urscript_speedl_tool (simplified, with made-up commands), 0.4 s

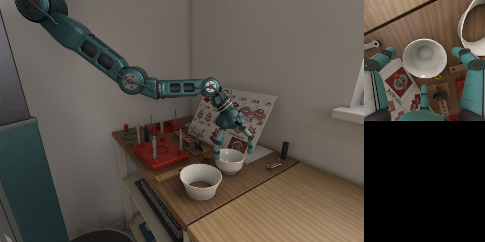R 174 329 638, 5 100 -2, -95 5 30, 128, tips 0 -72 152, 63 36 152, -63 36 153. Base. Camera 420, 0 32 95, 100 1 0

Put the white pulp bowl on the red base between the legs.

speedl(in_tool([0.001, -0.003, 0.047, 0.00, 0.00, 0.00]), a=5)
rq_move(34)
set_thumb([0.000, 0.000, 0.000])
set_index([0.000, 0.000, 0.000])
set_middle([0.000, 0.000, 0.000])
set_base([0.000, 0.000, 0.000])
